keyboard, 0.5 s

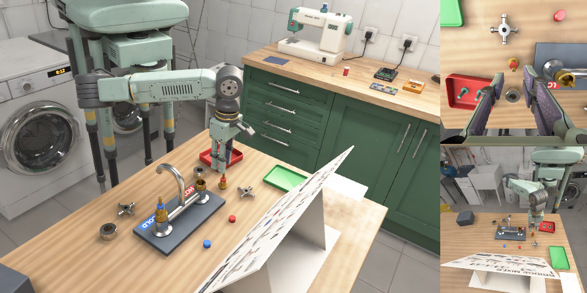R 42 585 781, 0 100 -1, -59 -1 -81, 32. Base. Camera 681, 3 56 83, 100 -6 0

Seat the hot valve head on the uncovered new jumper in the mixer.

> f40 w1
